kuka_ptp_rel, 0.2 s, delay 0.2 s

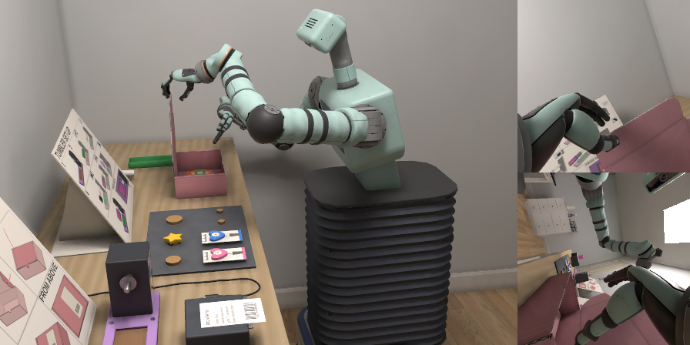R joints 32 41 3 123 120 -68 -46, 480 -126 130, 50 62 -60, -20 76 62, 81, tips 13 -10 103, 18 89 104, 3 90 105. L joints 105 52 -51 105 79 -88 108, 603 10 301, 34 -43 -84, -93 0 -37, 27, tips 13 -20 104, 17 -59 105, 4 -59 106. Torso joints 143. Base. Camera 563 1688 690, -11 -93 -36, -99 12 -3

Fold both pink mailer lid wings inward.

R: PTP_REL {A1 -0.27, A2 -0.21, A3 -0.05, A4 -0.15, A5 0.02, A6 -0.07, A7 -0.44}
L: PTP_REL {A1 -0.33, A2 -0.45, A3 -0.24, A4 -0.17, A5 -0.73, A6 0.28, A7 0.08}
L: GRIP(24.2)
L: SET_thumb({thumb_x -0.1, thumb_y -2.7, thumb_z 0.0})
L: SET_index({index_x 0.0, index_y 2.6, index_z -0.3})
L: SET_middle({middle_x 0.2, middle_y 3.3, middle_z 0.7})
